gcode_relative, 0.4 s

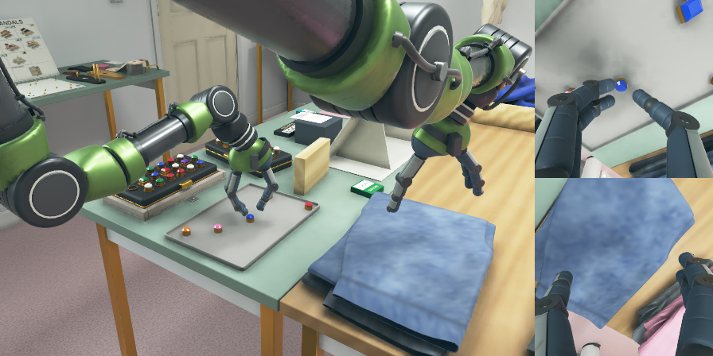R 722 -22 160, 18 6 -98, 91 -39 15, 126, tips 0 -75 146, 12 74 147, -12 74 147. L 564 307 45, 0 0 -100, 94 -34 0, 21, tips 0 20 146, 12 -19 147, -12 -18 147. Camera 108 -409 503, 52 74 -42, 82 -57 -1

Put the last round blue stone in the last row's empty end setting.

T1 G91 G1 X0.0 Y0.1 Z0.0
T2 G91 G1 X-1.0 Y1.4 Z-16.9 A0.0 B0.0 C0.0 S15.6
T2 M100 (thumb) 0.0 -3.9 -0.4
T2 M100 (index) 0.0 3.7 0.1
T2 M100 (middle) 0.0 5.7 -0.1
